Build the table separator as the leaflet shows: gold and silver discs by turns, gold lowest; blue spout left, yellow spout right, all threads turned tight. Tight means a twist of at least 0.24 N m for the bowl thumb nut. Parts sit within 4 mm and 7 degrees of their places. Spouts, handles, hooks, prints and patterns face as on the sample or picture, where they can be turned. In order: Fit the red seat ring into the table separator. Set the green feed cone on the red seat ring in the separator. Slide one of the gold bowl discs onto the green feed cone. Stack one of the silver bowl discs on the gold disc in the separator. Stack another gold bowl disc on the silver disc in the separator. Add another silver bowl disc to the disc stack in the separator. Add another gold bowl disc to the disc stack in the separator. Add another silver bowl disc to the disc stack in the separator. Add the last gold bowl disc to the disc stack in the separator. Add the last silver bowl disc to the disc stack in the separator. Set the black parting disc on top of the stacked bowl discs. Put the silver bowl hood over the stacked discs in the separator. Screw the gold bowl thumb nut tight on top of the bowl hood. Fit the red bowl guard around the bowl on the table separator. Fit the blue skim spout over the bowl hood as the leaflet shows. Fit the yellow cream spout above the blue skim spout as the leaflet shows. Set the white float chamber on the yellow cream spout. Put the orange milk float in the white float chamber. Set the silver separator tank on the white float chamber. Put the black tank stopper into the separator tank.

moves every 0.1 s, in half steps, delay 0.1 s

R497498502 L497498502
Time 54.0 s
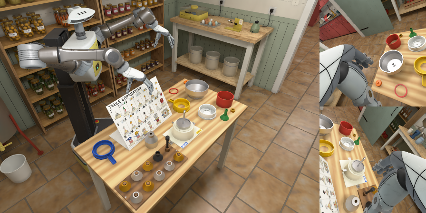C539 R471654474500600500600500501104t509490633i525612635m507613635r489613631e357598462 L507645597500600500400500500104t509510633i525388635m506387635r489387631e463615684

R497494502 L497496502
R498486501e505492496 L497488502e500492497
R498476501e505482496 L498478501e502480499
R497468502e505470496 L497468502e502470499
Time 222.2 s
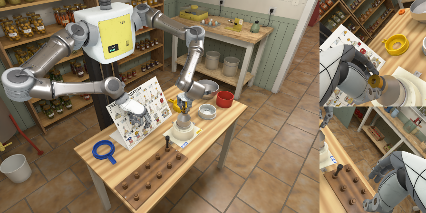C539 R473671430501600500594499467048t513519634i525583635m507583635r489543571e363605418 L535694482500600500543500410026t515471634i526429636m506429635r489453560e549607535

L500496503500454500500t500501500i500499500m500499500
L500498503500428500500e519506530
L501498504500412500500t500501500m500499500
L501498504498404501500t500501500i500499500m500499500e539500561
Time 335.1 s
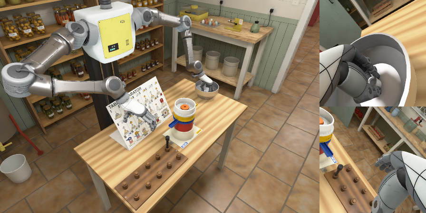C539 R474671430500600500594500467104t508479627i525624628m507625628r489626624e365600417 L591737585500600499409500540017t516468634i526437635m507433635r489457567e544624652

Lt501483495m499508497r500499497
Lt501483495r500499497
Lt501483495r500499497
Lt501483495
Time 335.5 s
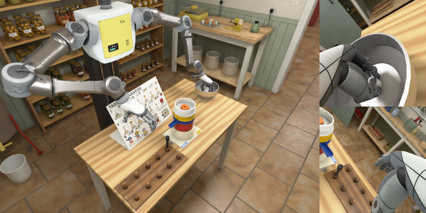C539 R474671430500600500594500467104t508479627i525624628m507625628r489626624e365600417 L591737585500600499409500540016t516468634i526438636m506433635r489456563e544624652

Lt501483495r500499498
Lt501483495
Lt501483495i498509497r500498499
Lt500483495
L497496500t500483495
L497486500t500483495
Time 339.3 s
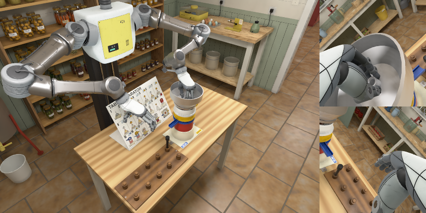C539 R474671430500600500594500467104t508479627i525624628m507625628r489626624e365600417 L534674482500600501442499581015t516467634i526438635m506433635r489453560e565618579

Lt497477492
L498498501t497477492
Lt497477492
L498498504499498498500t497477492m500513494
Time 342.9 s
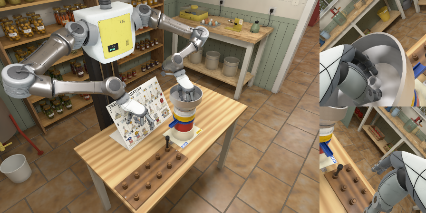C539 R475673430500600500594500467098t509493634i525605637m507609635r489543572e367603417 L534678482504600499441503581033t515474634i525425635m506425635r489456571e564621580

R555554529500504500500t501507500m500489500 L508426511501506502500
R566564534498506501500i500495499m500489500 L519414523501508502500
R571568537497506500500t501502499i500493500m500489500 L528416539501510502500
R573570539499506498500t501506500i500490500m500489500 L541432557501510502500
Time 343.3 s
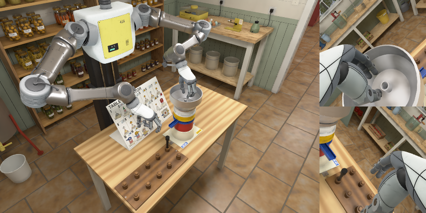C539 R487685436499600501593501464079t511502634i526599636m506595635r489543572e383619418 L537662485503600499445503583033t515474634i525425635m506425635r489456571e568608586

R571570537499504498500t501509500i500489500m500489500e582574522 L553452570501510502500e507438596
R569566534499504498500t502510500i500489500m500489500e579564527 L561476577500508503500e501448608
R562560532499504498500t502510500i500489500m500489500e571558530 L563496580500508503500e492460609
R546544523499504498500t502510500i500489500m500495500 L563510580501508502500
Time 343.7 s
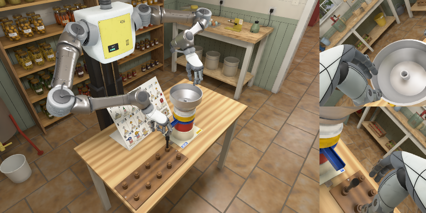C539 R503701443499600501592501461055t512512634i526585636m506581635r489543572e399633423 L549654500502600499451502587033t515474634i525425635m506425635r489456571e568596609

R527526513t502510500i500495500m500496500 L562518579500506500500
R509512506t502510500i500495500 L561520577500506500500
Rt500503499i500497499m500496499r500500499 L559522575501506502500
Rt500499500i500498500m500499500 L559522575501504502500
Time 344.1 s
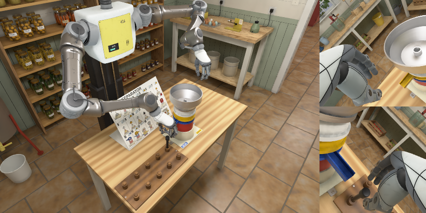C539 R508706446499600500591501460036t514524634i526577636m506576635r489543572e403637425 L563658517501600499456501590033t515474634i525425635m506425635r489456571e562590630

Rt500501500 L559522575500504500500
Rt500503500i500499500m500499500 L559524575500504500500
Rt501511499i499495499m500495499r500501498 L558528574500504500500
Rt500502500i500500499m500501500r500500501 L554532567501506502500
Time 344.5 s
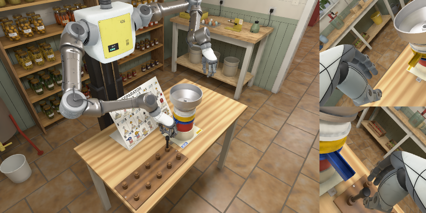C539 R508706446500600500591500460033t514525634i526575635m506574635r489543571e403637425 L576663534500600499459501591033t515474634i525425635m506425635r489456571e556583643

Ri500501500m500502500r500500501 L545532559503508500500
L530526538502506499500
L514520519500504500500
L502512506
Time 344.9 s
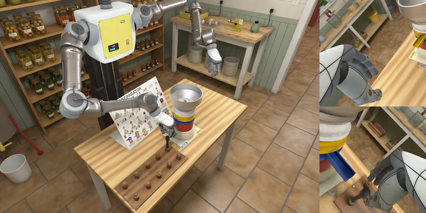C539 R508706446500600500591500460032t515527634i525575635m506575635r489543571e403637425 L585670545500600500463500593033t515474634i525425635m506425635r489456571e554582646

hold
L496498501
hold
hold
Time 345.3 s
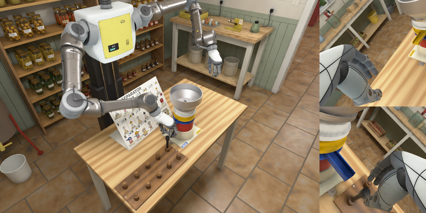C539 R508706446500600500591500460032t515527634i525575635m506575635r489543571e403637425 L585671545500600500464500593033t515474634i525425635m506425635r489456571e554582646

hold
L496498498e506496488
L495498496e506498488
L495496496
hold
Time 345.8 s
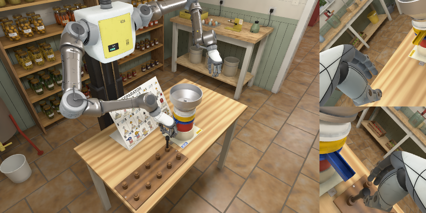C539 R508706446500600500591500460032t515527634i525575635m506575635r489543571e403637425 L585672545500600500464500593033t515474634i525425635m506425635r489456571e554581645

hold
hold
R497506500
R497516500
R497524500499502498500
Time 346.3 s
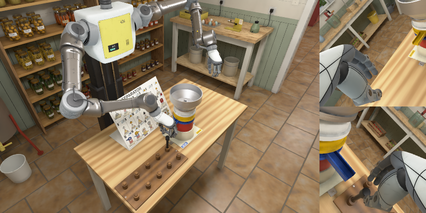C539 R508707446500600500591500460032t515527634i525575635m506575635r489543571e403638426 L585671545500600500464500593033t515474634i525425635m506425635r489456571e554581645

R499528498
R497524500
R496518498t500501500m500499500
R497510500t501504500i500496500m500496500
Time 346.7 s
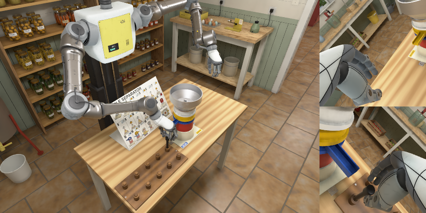C539 R508713446500600500591500459032t515527634i525575635m506575635r489543571e403642428 L585671545500600500464500593033t515474634i525425635m506425635r489456571e554581645

hold
Rt501504500i500496500m500496500
Rt501503500i500496500m500496500
Rt500503500i500496500m500496500
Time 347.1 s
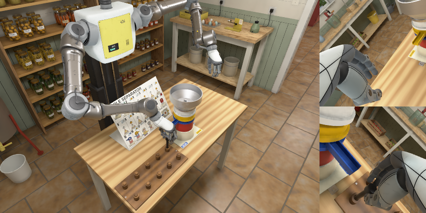C539 R508714446500600500591500459023t515531634i525571635m506571635r489543571e403642428 L585671545500600500464500593033t515474634i525425635m506425635r489456571e554581645

Rt500503500i500496500m500496500
Rt501503500i500496500m500496500
Rt500499500i500496500m500501500
Rt500504499i500499499m500499499
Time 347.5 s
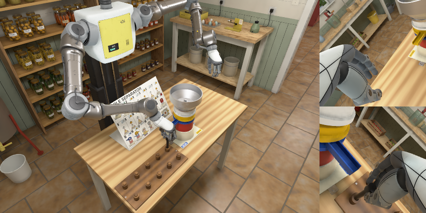C539 R508714446500600500591500459018t516532634i526566635m506567635r489543571e403642428 L585671545500600500464500593033t515474634i525425635m506425635r489456571e554581645

Rt501514496i499496498m500495497r500500497
Rt501514496m500494498
R498488501t501510497m500495499r500500497
R497474502t501511497i499494498m500494498r500500497
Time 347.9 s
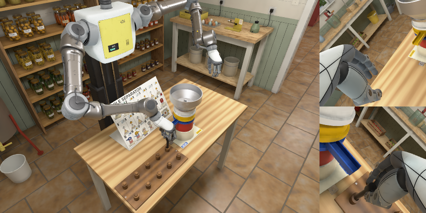C539 R508714446500600500591500459016t516535634i526567635m507567635r489544569e403642428 L585671545500600500464500593033t515474634i525425635m506425635r489456571e554581645

R497462500t501513496i499493498m500493497r500500497e504474485
R497452500t501514496r500500497e504466482
R497442500t501515496i499492498m500492497r500501497
R497432500t501515495r500501497
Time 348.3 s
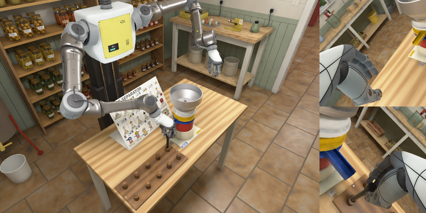C539 R508705446501600500591499459015t516535634i526566635m507567635r489544565e403636425 L585671545500600500464500593033t515474634i525425635m506425635r489456571e554581645

R497418500t501516495r500501497
R498402501t501517494i498492497m499491496r500501497e508440474
R497398500t501519494i498491497m499490496e507432473
R497396500t502520493i498490497r500501499
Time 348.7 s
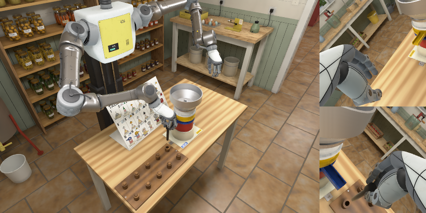C539 R508686446501600499591499459015t516535634i526566635m507567635r489545561e403624420 L585671545500600500464500593033t515474634i525425635m506425635r489456571e554581645

R497396500t502520493m500490496r500501499
R497396500t501520493
R498396501t501520493e511430485
R501396504t501520493e512426486
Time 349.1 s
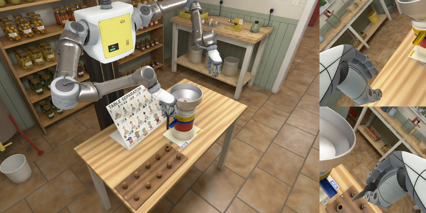C539 R508664446501600500591499459015t516535634i526566635m507567635r489546560e404610416 L585671545500600500464500593033t515474634i525425635m506425635r489456571e554581645

R505396511t501520493
R510398517t501520493
R519406530t501520493i498490496
R529416543t501520493
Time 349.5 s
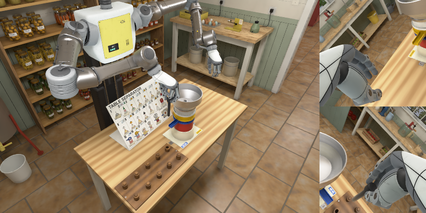C539 R510642448501600500591499459015t516535634i526566635m507567635r489546560e410597415 L585671545500600500464500593033t515474634i525425635m506425635r489456571e554581645

R539432558t501520493
R549452571t501520493e588466523
R556474578t501520493i498490497
R556492581t501520493
